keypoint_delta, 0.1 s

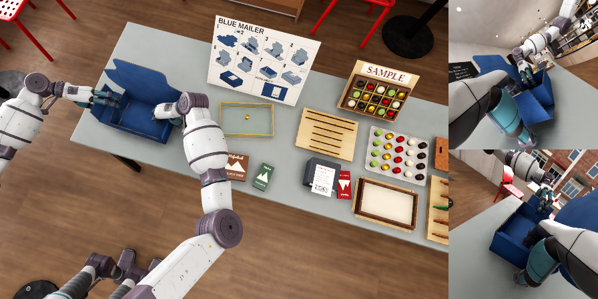R -212 1104 453, -4 100 1, -96 -4 28, 60, tips 22 17 153, 30 98 154, 6 98 154. L -477 1081 516, 56 83 -2, -83 56 4, 104, tips 22 4 153, 29 -120 155, 6 -121 155. Base. Camera 1936, 2 96 29, 100 -2 0

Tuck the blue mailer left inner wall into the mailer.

R492500502506497497515504495t500500500i500501500m500500500 L499506500498502500507493499t499507499m500500500 B500500500
